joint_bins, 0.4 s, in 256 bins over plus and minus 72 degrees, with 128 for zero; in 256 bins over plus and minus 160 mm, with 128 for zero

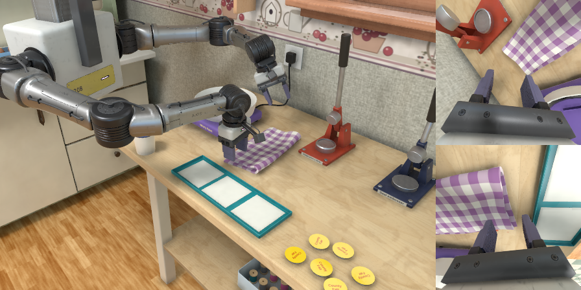R joints 82 6 -84 63 82 -88 67, 621 25 831, 1 7 -100, -18 -98 -7, 49. L joints 91 43 -86 88 70 -77 -23, 663 260 924, 45 2 -89, -84 -34 -43, 52. Torso joints 189. Base. Camera 1026 -811 1425, -41 74 -53, 88 48 -1

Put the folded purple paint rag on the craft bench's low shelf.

128 128 128 128 128 128 128 134 128 128 128 128 128 128 128 142 128 128 128 128
